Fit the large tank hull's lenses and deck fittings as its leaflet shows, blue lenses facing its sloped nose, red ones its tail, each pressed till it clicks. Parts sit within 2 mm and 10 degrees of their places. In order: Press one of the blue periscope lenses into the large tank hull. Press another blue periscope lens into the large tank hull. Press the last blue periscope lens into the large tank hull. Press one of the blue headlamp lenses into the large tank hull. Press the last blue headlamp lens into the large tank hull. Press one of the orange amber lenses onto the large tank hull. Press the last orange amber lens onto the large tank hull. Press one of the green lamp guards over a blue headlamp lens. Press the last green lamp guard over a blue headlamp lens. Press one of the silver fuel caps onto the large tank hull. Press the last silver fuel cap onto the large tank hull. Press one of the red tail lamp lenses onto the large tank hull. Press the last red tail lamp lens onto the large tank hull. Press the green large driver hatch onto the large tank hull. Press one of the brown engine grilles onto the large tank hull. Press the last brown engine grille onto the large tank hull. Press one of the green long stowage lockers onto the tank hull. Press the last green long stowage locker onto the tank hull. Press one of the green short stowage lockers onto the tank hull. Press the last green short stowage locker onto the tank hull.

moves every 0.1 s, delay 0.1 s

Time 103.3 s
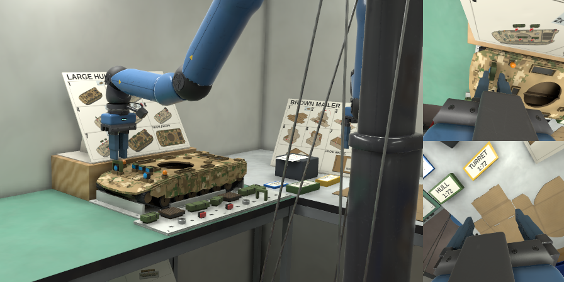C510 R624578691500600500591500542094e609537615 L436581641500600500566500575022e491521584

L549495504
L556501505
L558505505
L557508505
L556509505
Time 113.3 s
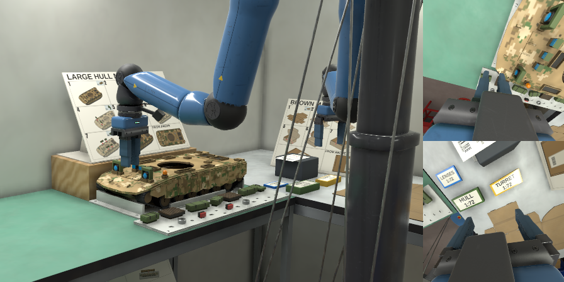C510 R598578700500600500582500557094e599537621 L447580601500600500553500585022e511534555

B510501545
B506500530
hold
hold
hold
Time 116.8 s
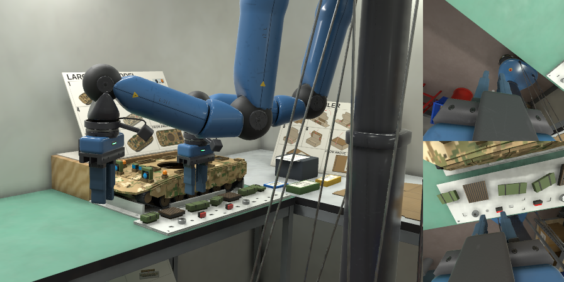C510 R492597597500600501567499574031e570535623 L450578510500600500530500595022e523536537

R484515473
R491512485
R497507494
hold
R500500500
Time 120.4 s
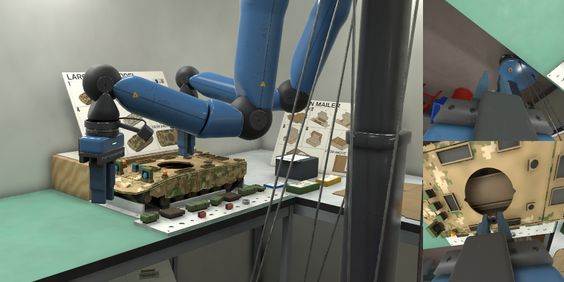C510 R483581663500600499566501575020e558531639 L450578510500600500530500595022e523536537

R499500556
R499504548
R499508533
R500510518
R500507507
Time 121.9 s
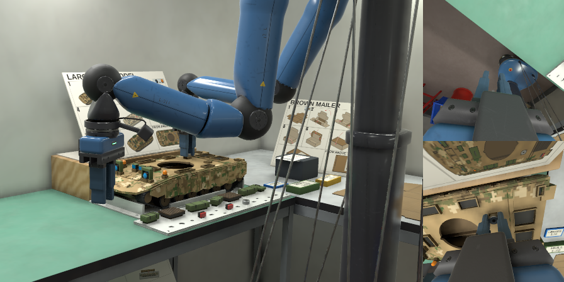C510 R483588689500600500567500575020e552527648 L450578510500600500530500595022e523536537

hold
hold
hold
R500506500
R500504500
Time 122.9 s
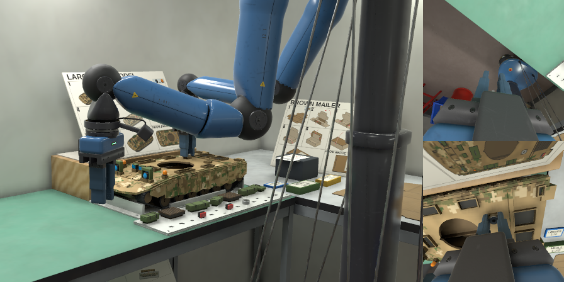C510 R483588689500600500566500575020e552527648 L450578510500600500530500595022e523537537

hold
hold
R500500500
R500501500500500500512
R500502500
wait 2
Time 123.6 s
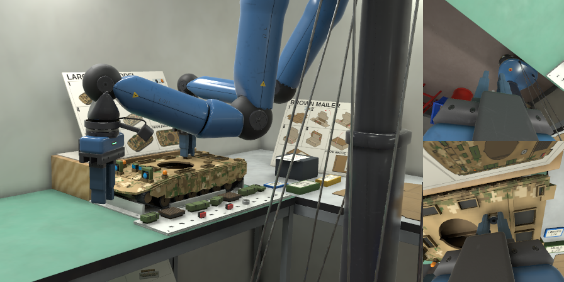C510 R483588689500600501566499575023e552527648 L450578510500600500530500595022e523536537

hold
hold
hold
R501488499
R503478496
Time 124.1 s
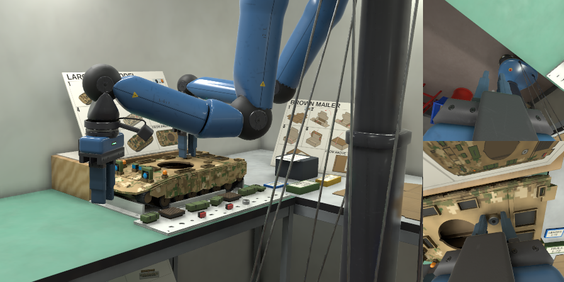C510 R483588689500600500566500575032e552527648 L450578510500600500530500595022e523536537

R513481485
R525490472
R534499462
R539506457
R540511456
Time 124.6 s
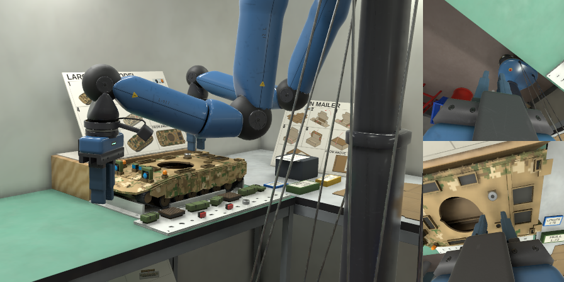C510 R492582678500600501566500575032e563532641 L450578510500600500530500595022e523536537

R539513457
R538514458
R537516458499500500500
R537518458
R536520460
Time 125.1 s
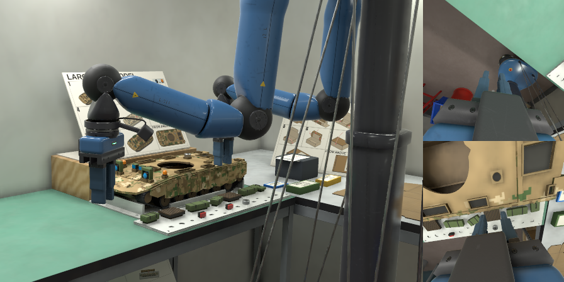C510 R516590651499600501567500575032e595536626 L450578510500600500530500595022e523536537

R531522466
R525524472
R515521483
R507516493
R502509497
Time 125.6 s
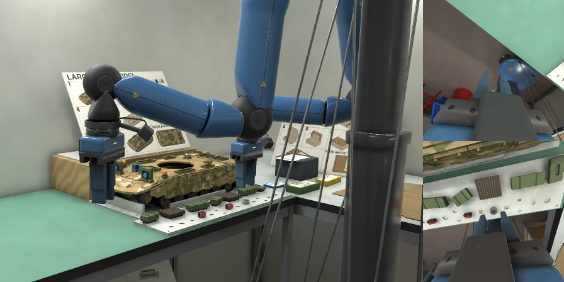C510 R530602636500600501566500575032e608534625 L450578510500600500530500595022e523536537

R500503499
hold
hold
R500510500
R500519500
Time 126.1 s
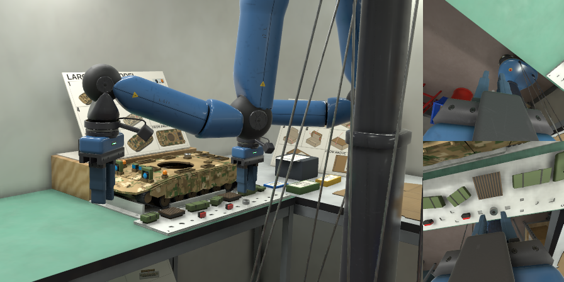C510 R530603636500600500567500575032e608534625 L450578510500600500530500595022e523536537

R500519501
R500515501
R500509500
R501504499500500500468
hold
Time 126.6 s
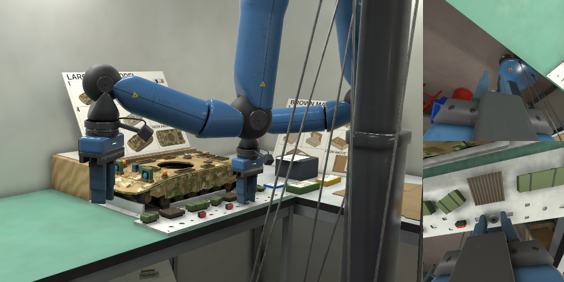C510 R530612636500600500567500575032e607534625 L450578510500600500530500595022e523536537

R500500500
hold
hold
hold
R500497500
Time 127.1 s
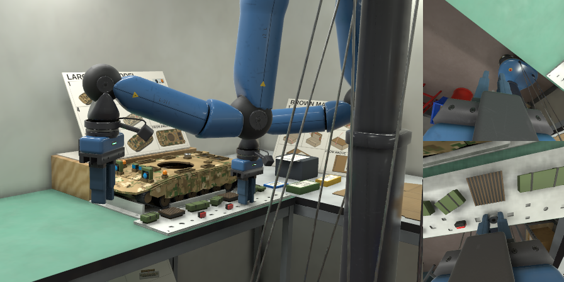C510 R530612636500600500567500575020e607534625 L450578510500600500530500595022e523536537

R499486502
R497474505
R488464515
R478460527
R471463536
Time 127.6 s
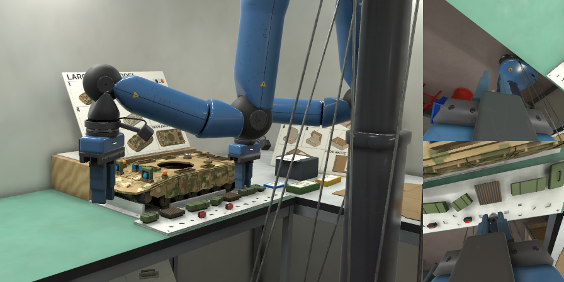C510 R526599641499600500566501575020e606535625 L450578510500600500530500595022e523536537

R467469541
R466473543
R466476543
R468482541
R472489536
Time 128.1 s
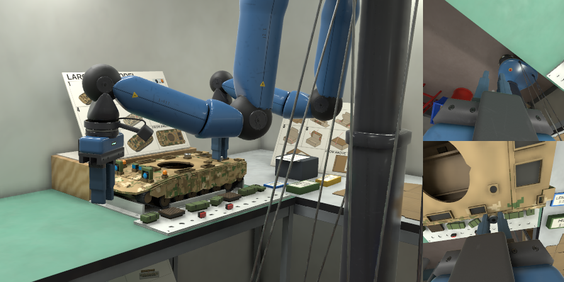C510 R506583666500600499567500575020e578536633 L450578510500600500530500595022e523536537

R481500524
R490508512
R497506504
R500501501
hold
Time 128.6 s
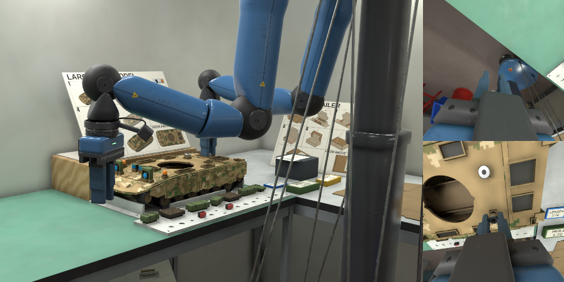C510 R500584673500600500566500575020e571535637 L450578510500600500530500595022e523536537

hold
R500504499
R500507499
R501508499
R501508499
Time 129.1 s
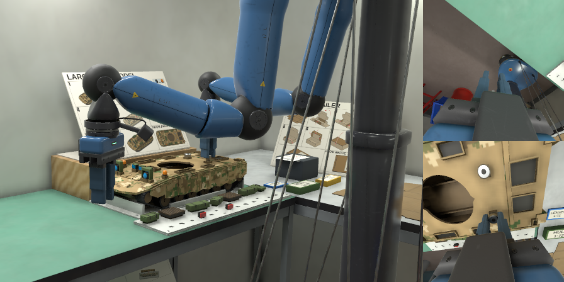C510 R500586673500600500567500575020e571535636 L450578510500600500530500595022e523536537

R500509500
R500510500
R500508500
hold
R501508500
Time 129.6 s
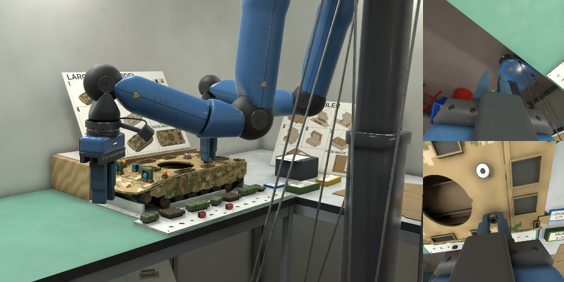C510 R500588673500600501567500575020e571535636 L450578510499600500530500595022e524536537

hold
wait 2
R500506500
R500504500
R500502500
R500499500
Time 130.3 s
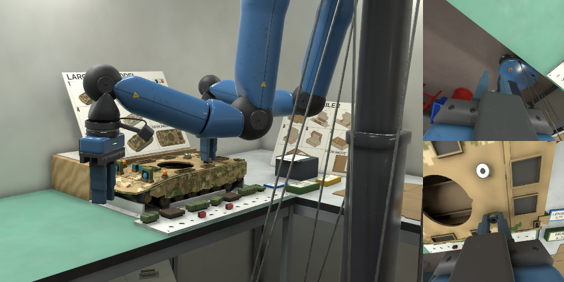C510 R500588673500600500567500575020e571535636 L450578510500600500530500595022e523537537

hold
hold
R500498500
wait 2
R500500500
R500501500500500500512
R500502500
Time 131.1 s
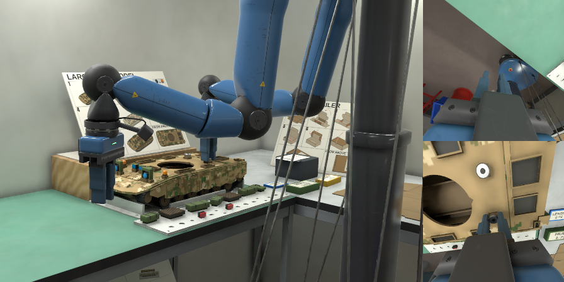C510 R500588673500600500567500575020e571535636 L450578510500600500530500595022e523536537

hold
hold
hold
hold
hold
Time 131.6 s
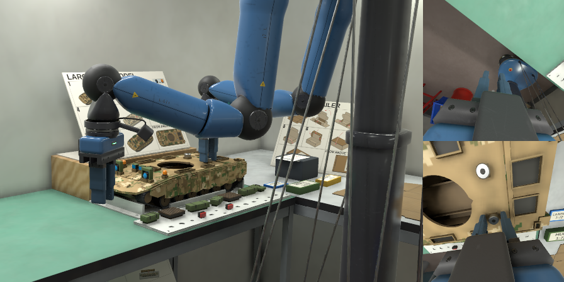C510 R500589673500600500567500575032e571535636 L450578510500600500530500595022e523536537

R501488498
R500479495
R499483480
R499492462
R498501450
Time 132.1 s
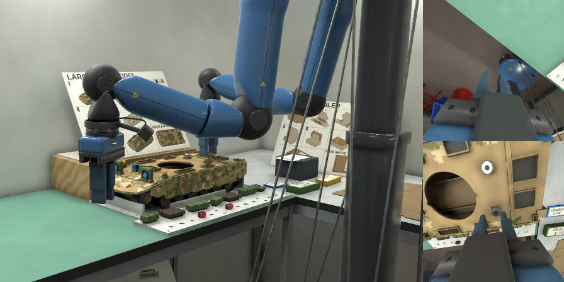C510 R500583669500600500567500575032e572535635 L450578510500600500530500595022e523536537

R498507444
R498512442
R498514443
R498516443499499500500
R498517444
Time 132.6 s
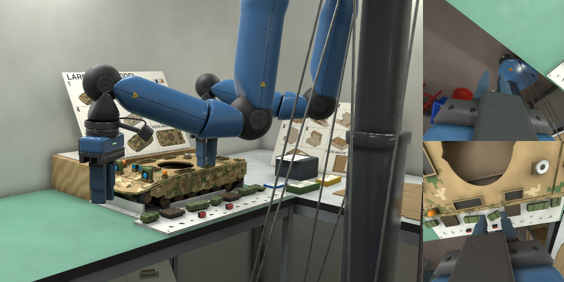C510 R499588635500600501566499575032e579536628 L450578510500600500530500595022e523536537

R498518444
R498519445
R498520451
R498520459
R499517473
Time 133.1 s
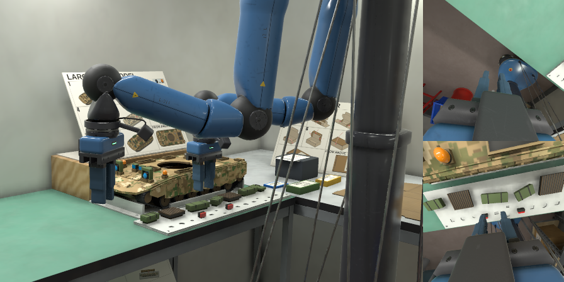C510 R498598607500600501566499575032e575536625 L450578510500600500530500595022e523536537

R499513485
R499507494
hold
hold
R500500500
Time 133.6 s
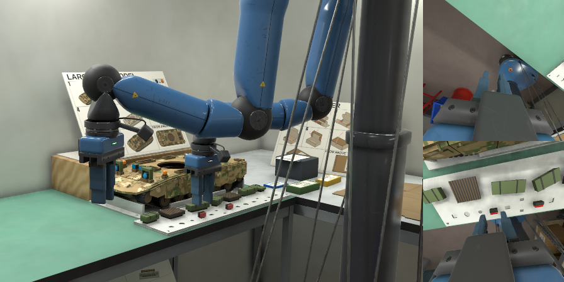C510 R498603601500600500566500575032e574535624 L450578510500600500530500595022e523536537

R500502500
R500510500
R500518501500501500500
R500519501
R500515500
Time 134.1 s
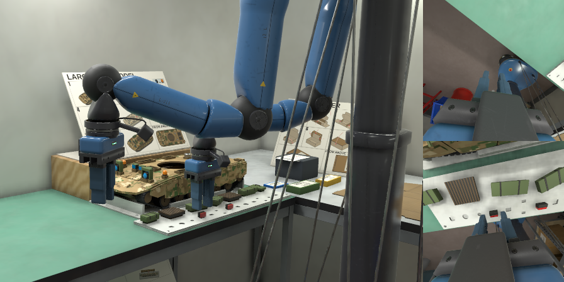C510 R498609601500600500566500575032e573535624 L450578510500600500530500595022e523536537

R500509500
R500504500500500501468
hold
hold
hold
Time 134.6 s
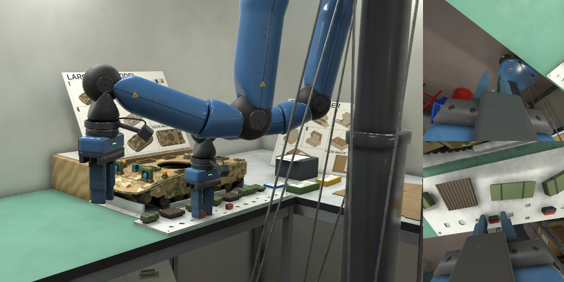C510 R498612601500600500567500575032e573535623 L450578510500600500530500595022e523536537

hold
hold
R500498500
R500486501
R500473505500499499500
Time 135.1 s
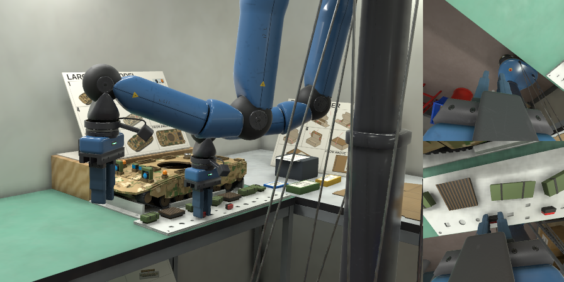C510 R498612601499600500567500575020e573535624 L450578510500600500530500595022e523536537

R500464517500494499500
R499459531500489500500
R498464544500483500500
R497473552500478499500
R497480557501475499500
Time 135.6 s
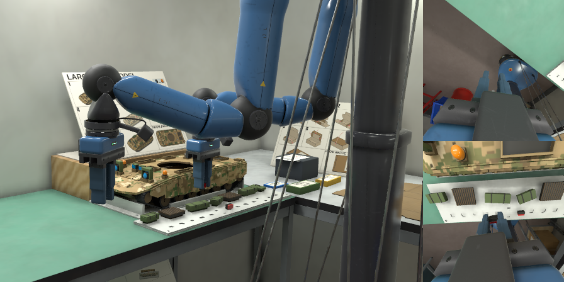C510 R497593614499600499553501585020e577536626 L450578510500600500530500595022e523536537

R496485559501473500500
R496489559501473500500
R497491560501473500500
R497493560501473500500
R497493561501472500500
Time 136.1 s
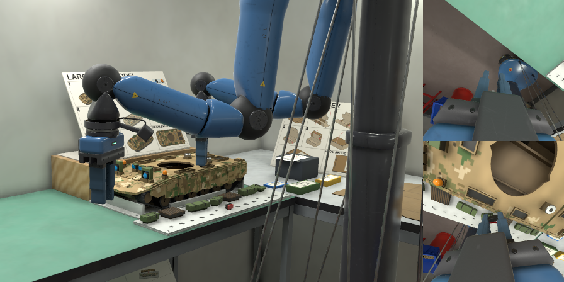C510 R495584649500600499501501600020e572535632 L450578510500600500530500595022e523536537

R497493561501472500500
R497494561501473500500
R496494561501473500500
R496494561501473500500
R497496561501475500500
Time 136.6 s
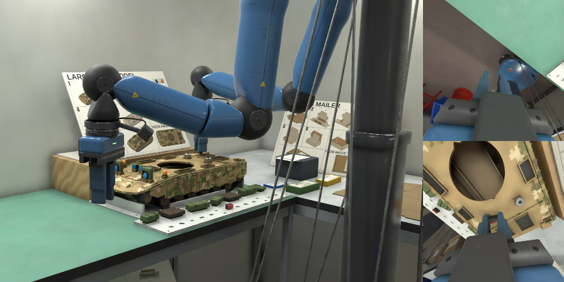C510 R494581682500600499450501587020e561531645 L450578510500600500530500595022e523536537

R497498560501478500500
R497501555501483500500
R498505547501490500500
R499509532501495500500
R499510517
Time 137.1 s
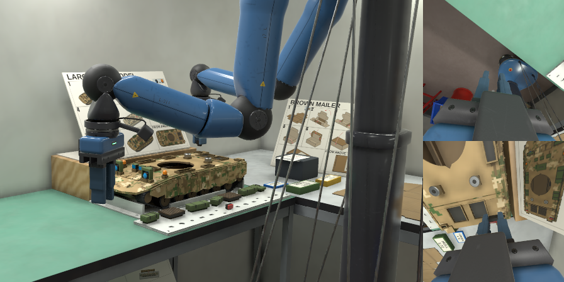C510 R492582711501600499426501568020e552523660 L450578510500600500530500595022e523536537

R500506507
R500501502
hold
hold
R500504500
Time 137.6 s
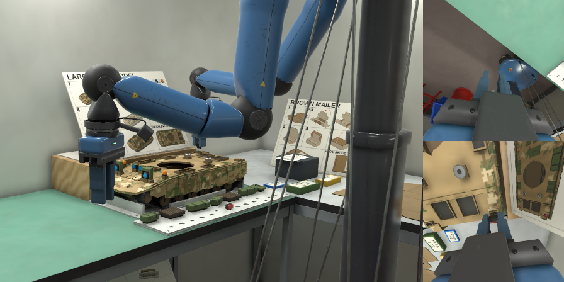C510 R492584714500600500426500567020e551522661 L450578510500600500530500595022e523536537

R500507500
R500508501
R500508501
R501510500
R501514500
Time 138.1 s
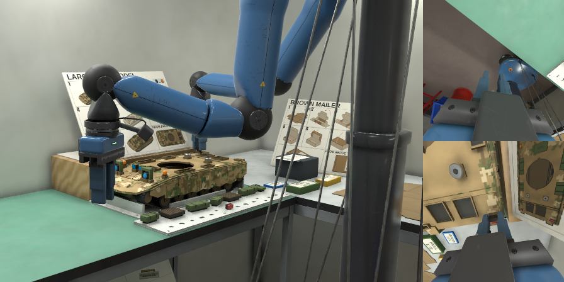C510 R492587714500600500426501567020e551522661 L450578510500600500530500595022e523536537

R500511500
R501511500500499500500
hold
hold
hold
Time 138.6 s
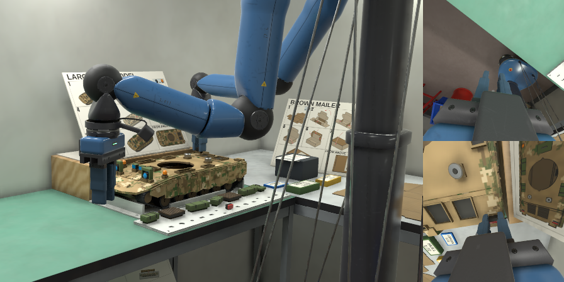C510 R492588714500600500425500566020e551522661 L450578510499600500530500595022e523536537

R501508500
R500505500
R500502500
R500500500
R500499500
hold
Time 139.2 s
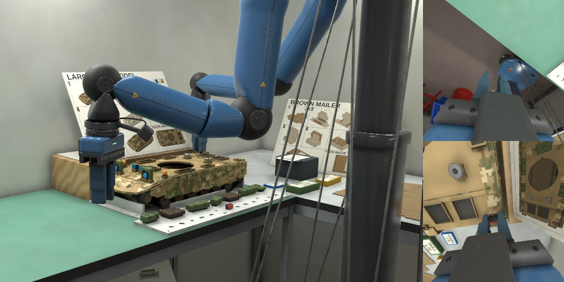C510 R492588714500600500425500566020e551522661 L450578510500600500530500595022e523537537

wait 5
R500498500
hold
hold
R500499500
R500501500500500500511
hold
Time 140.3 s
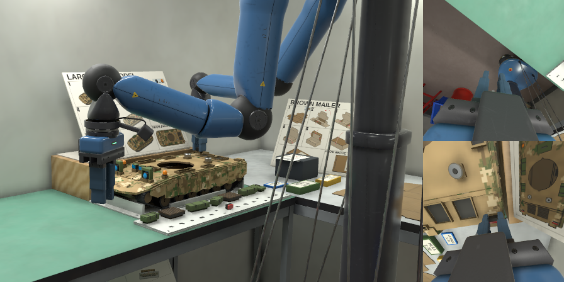C510 R492588714500600500425500566020e551522661 L450578510500600500530500595022e523536537

hold
hold
hold
hold
hold
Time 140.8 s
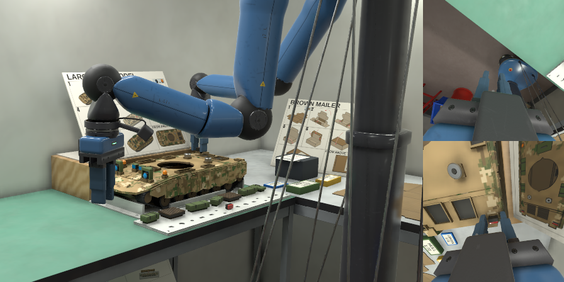C510 R492589714500600500425500566031e551522661 L450578510500600500530500595022e523536537

hold
hold
hold
R501501500
hold
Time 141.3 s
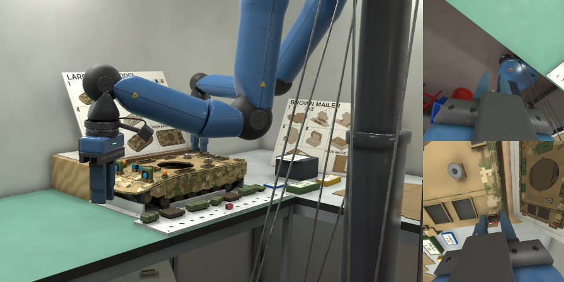C510 R492589714500600500425500566031e551522661 L450578510500600500530500595022e523536537

hold
hold
R500488499
R501478495500501500500
R505479481500504500500
R510486464500508500500
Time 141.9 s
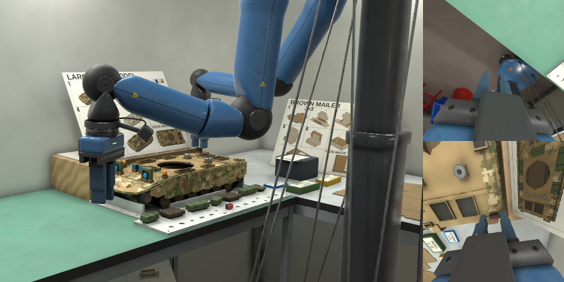C510 R492584713500600500426500567031e552523660 L450578510500600500530500595022e523536537

R513494451500516500500
R515500445500524500500
R516504443500529500500
R515507443499531500500
R515508443499532500500
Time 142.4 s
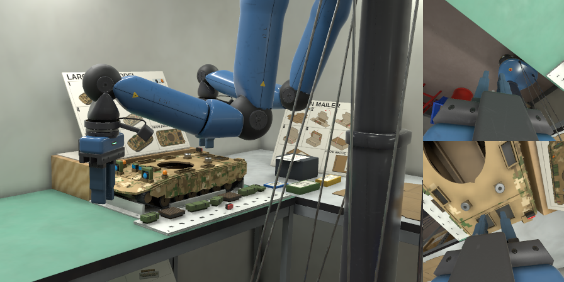C510 R499581687500600501453499589031e565533643 L450578510500600500530500595022e523536537

R516509443499532500500
R516509444499532500500
R515509444499532500500
R515511443499532500500
R515513444499532500500
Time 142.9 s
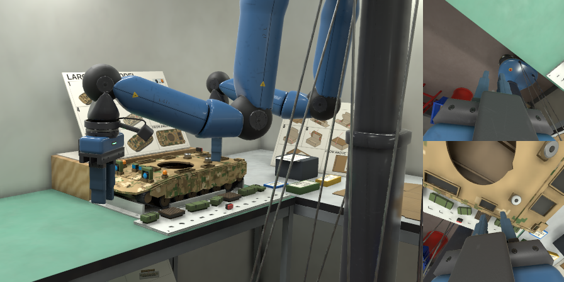C510 R508585656500600501513499599031e583536630 L450578510500600500530500595022e523536537

R515516445499531500500
R515520448499528500500
R512524456499521500500
R509526465499514500500
R506523479499507500500
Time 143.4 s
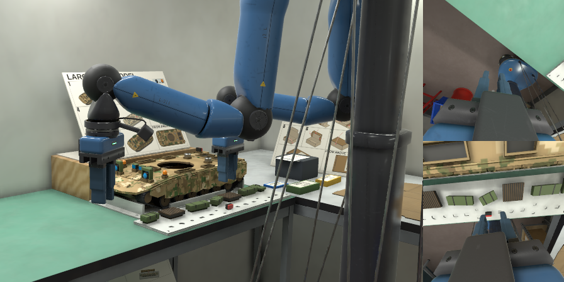C510 R516597626500600501563499577031e596536629 L450578510500600500530500595022e523536537

R503518491
R501510497
R500503499
hold
hold
